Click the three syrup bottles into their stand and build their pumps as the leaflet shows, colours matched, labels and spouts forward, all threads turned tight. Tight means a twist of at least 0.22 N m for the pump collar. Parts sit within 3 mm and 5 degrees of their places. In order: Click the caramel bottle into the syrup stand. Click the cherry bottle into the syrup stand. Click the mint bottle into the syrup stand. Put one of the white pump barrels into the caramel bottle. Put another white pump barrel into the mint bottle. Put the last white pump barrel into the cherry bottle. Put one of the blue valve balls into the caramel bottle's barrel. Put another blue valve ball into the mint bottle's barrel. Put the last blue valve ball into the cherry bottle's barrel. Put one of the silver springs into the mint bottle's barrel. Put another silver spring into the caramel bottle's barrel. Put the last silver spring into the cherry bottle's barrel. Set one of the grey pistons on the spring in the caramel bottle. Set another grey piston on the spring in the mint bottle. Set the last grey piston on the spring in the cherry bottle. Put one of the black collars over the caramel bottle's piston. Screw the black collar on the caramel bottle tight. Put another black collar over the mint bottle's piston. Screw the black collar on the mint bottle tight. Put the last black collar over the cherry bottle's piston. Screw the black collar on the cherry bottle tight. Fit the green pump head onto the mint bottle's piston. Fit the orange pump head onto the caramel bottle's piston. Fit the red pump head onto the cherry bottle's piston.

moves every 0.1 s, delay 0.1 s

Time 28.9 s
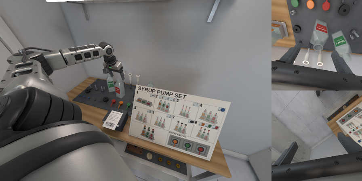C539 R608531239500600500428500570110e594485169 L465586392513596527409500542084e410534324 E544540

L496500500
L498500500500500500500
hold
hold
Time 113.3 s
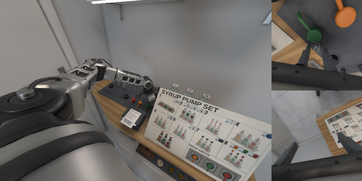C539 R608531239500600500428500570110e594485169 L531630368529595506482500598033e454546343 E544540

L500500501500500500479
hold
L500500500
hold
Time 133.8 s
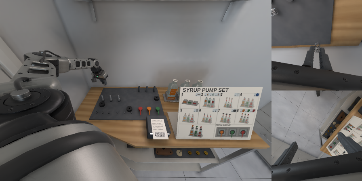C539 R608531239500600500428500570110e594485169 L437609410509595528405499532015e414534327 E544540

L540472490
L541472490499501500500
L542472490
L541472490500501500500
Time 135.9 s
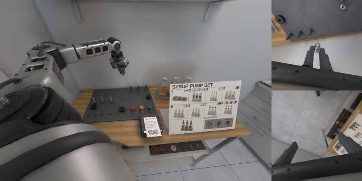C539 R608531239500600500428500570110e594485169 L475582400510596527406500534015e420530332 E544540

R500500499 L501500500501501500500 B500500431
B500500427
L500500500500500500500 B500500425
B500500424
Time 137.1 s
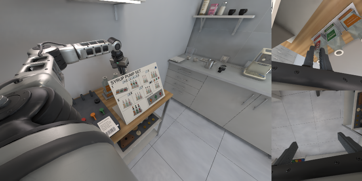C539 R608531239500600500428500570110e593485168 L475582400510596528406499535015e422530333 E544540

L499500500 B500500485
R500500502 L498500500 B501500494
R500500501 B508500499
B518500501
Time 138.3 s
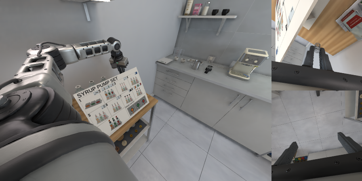C539 R608531239500600500428500570110e596485172 L475582400510596528406500535015e422530335 E544540

B561500499
B556500499
B548500499
B540500500
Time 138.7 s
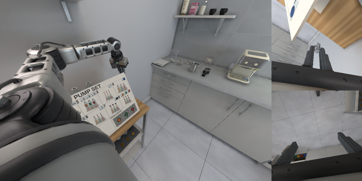C540 R608531239500600500428500570110e595485171 L475582400510596528406500535015e421530334 E544540

B530500500
B520500500
B509500500
B501500503
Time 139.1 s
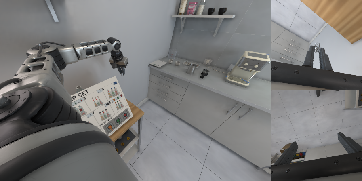C540 R608531239500600500428500570110e593485169 L475583400510596528406500535015e420530332 E544540

B499500510
B500500519
B500500528
L499501501 B500500536
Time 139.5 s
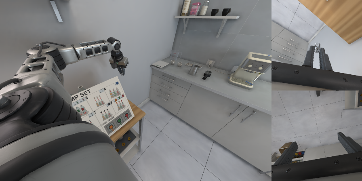C539 R608531239500600500428500570110e594485170 L475582400510596528406500535015e418530331 E544540

R499500500 B501500543
R499500501 B501500550
L500500500 B500500557
B500500563
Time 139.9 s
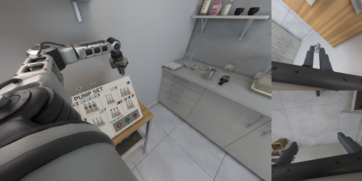C539 R608532240500600500428500570110e595484172 L474582400510596528406500535015e417530330 E544540

R499499500 B500500568
L499500500500499500500 B500500572
B500500575
R500500500 B500500578
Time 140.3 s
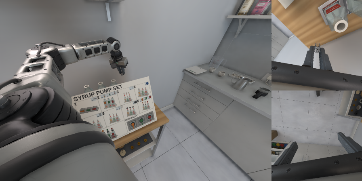C539 R608531240500600500428500570110e594484170 L474582400510596528406500534015e420530332 E544540

B500500580
B500500580
B500500579
B500500578
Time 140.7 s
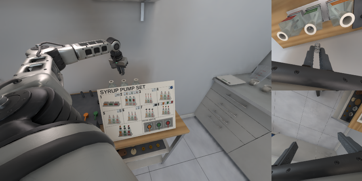C539 R608531240500600500428500570110e595484173 L474582400510596528406500534015e416530330 E544540

B500500577
B500500574
B500500569
B500500564
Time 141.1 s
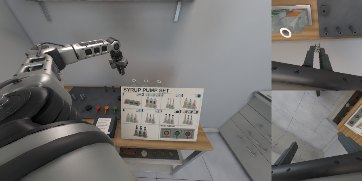C539 R608531240500600500428500570110e595484172 L474582400510596528406500534015e417530330 E544540

B500500559
L501500500 B500500553
B500500545
R500500499 B500500538
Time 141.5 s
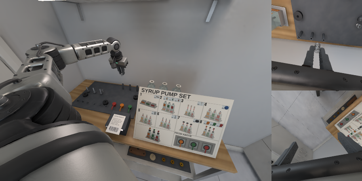C539 R608531240500600500428500570110e594484171 L474582400510596528406500534015e418530331 E544540

B500500530
L501500500 B500500522
B500500514
R501500499 L502500500500501500500
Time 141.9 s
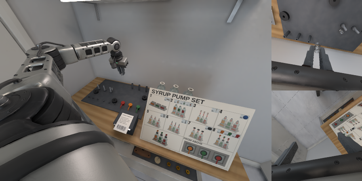C539 R608531240500600500428500570110e594484170 L475582400510596528406500534015e420530332 E544540

hold
hold
hold
L499500500
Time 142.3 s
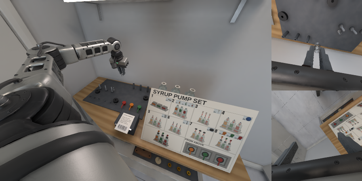C539 R608531239500600500428500570110e594485169 L475582400510596528406500535015e420530332 E544540

hold
hold
hold
L508500498
L518500495
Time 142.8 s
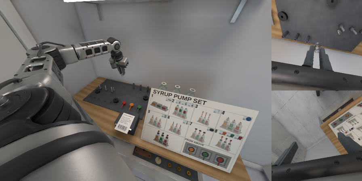C539 R608531239500600500428500570110e594485169 L475582400510596528406500535015e420530332 E544540

L532501492
L543501489500501500500
L549501488
L550501487
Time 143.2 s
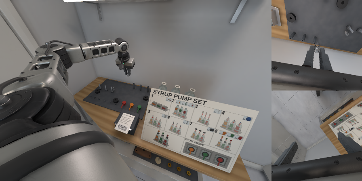C539 R608531239500600500428500570110e594485169 L491583396510596528407500536015e430530338 E544540

L550501487500501499500
L550501487e534493511
L550501487500501500500e537494510
L550500487500501500500e538498508
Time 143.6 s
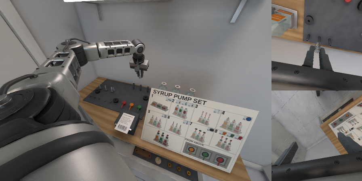C539 R608531239500600500428500570110e594484169 L513583391511595528407500537015e445527343 E544540

L550501487e541499506
L549501488500501500500e541498503
L548501488
L544502488
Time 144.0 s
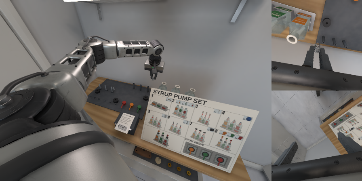C539 R608531239500600500428500570110e594485169 L532583386511596527407500538015e459527345 E544540

L531502491
L518501495500501499500
L509500498
L505500499
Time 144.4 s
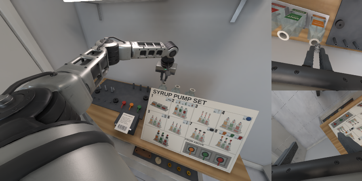C539 R608531239500600500428500570110e594485169 L547584382511596527408500538015e473528344 E544540

hold
hold
hold
L500502501
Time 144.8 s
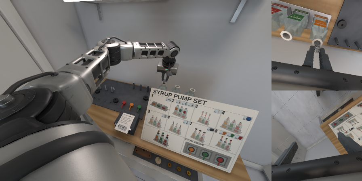C539 R608531239500600500428500570110e594485169 L548584381512596527408500539015e474528344 E544540

L501505501
L501508501
L501510501501500500500
L500510500
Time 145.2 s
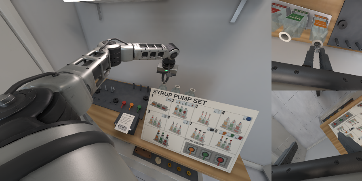C539 R608531239500600500428500570110e594485169 L549587382512596527408500538015e474529344 E544540

L500507500
L500503500
hold
hold
hold
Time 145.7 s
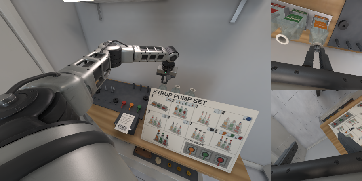C539 R608531239500600500428500570110e594485169 L549589382512595528408500539015e474530344 E544540

L500500500500500500511
hold
hold
hold
L500496500
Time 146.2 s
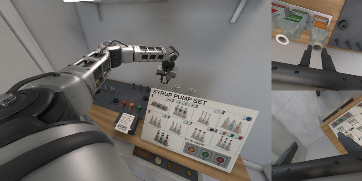C539 R608531239500600500428500570110e594485169 L549589382512595528408500539026e474530344 E544540

L499489501
L493483503500499500500
L484481505500497500500
L474488509500496500506e479490502
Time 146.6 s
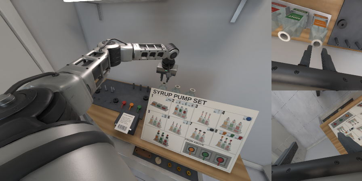C539 R608531239500600500428500570110e593485169 L547585382511595528407500538026e473529344 E544540

L465500513500495500500
L458511515499494500500
L454517516499493501500
L453519517500493501500
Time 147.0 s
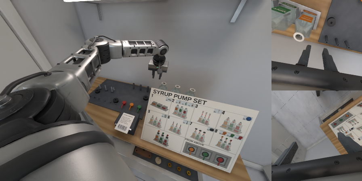C539 R608531239500600500428500570110e594485169 L530585388509596528404500529032e457528345 E544540

L453519517500494500500
L452518516500494500500
L452519516500493500500
L453519517500493500500e474504494
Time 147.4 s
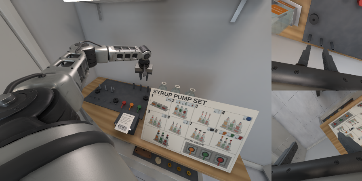C539 R608531239500600500428500570110e594485169 L509593396506596529402500520032e443532342 E544540

L453518517500493500500e477503493
L453518517500493500500e479503493
L452519516500493500500
L452518517500493500500
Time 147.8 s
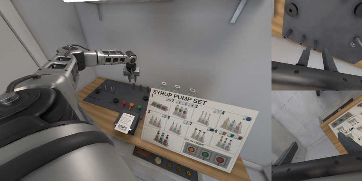C539 R608531239500600500428500570110e594485169 L488602403503596529400500509032e433534339 E544540

L452519517500493500500
L453519516501493500500
L454519516501493500500
L455520516500494500500
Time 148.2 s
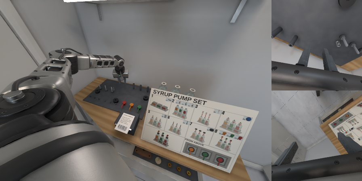C539 R608531239500600500428500570110e594485169 L466611410500595530400500498032e428537337 E544540

L457523515500494500500
L466521512500495501500
L479514507500497501500
L489508504500498500500
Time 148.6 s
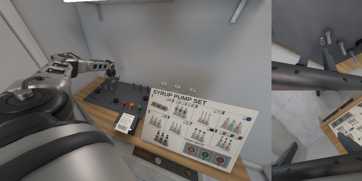C539 R608531239500600500428500570110e594485169 L450620416497596529401500490032e429540337 E544540

L494504502
L497502501
L499501501
hold
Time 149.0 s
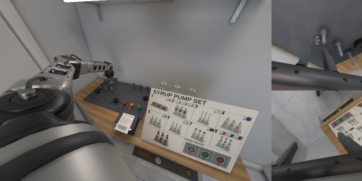C539 R608531239500600500428500570110e594485169 L447621417497596529401500489032e430541337 E544540

hold
hold
L500505500
L501510500
L501516500
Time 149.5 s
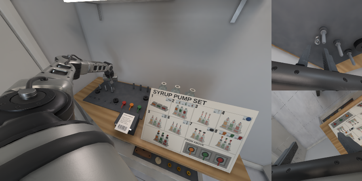C539 R608531239500600500428500570110e594485169 L447623417497596529401500489032e431542338 E544540

L500519501
L500515500
L500508500
L500503500
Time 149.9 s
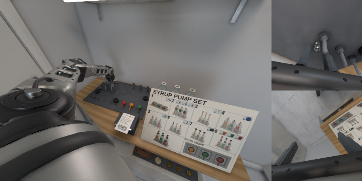C539 R608531239500600500428500570110e594485169 L447630417496596529401500489032e434545338 E544540

hold
hold
L500500500500500500479
hold
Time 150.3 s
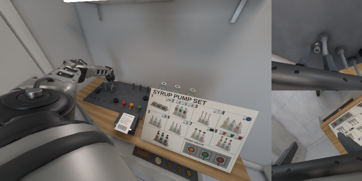C539 R608531239500600500428500570110e594485169 L447630417497596529401500489030e434546338 E544540

hold
hold
L500500500500500500495
L500500500500500500504
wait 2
L500491500e497491500
L500479500
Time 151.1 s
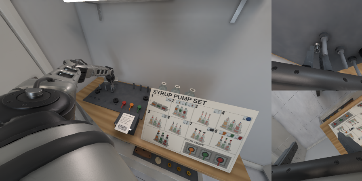C539 R608531239500600500428500570110e594485169 L447630417497596529401500489015e434544338 E544540

L501465500
L503456498
L511456495500502500500
L520463492500504500500
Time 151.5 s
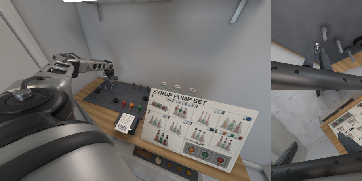C539 R608531239500600500428500570110e594485169 L449614417497595530401500489015e426536336 E544540

L532473489500507500500
L542481485500509500500
L547485483500509500500
L550487482500510500500
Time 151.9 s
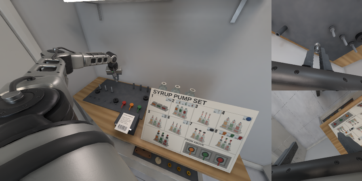C539 R608531239500600500428500570110e594485169 L464602411500595530400500500015e426534336 E544540

L550488481499511500500e513495507
L550488481499510500500e515494508
L550488481500510500500e518496509
L550488481500510500500e520498508
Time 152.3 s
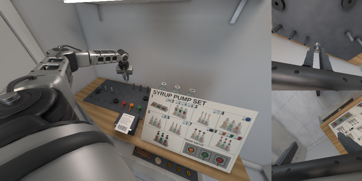C539 R608532239500600500428500570110e594485169 L486597403505595530401500516015e432533339 E544540

L551487481500510500500e523496508
L550487481500511500500e527494509
L550488481499511500500
L550488481499510499500
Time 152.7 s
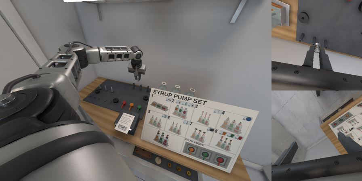C539 R608531239500600500428500570110e594485169 L506592395508595529405499530015e441531342 E544540

L550488481500510499500
L549488481500510500500
L550490481500510500500e538494503
L551492481500511500500e539494501
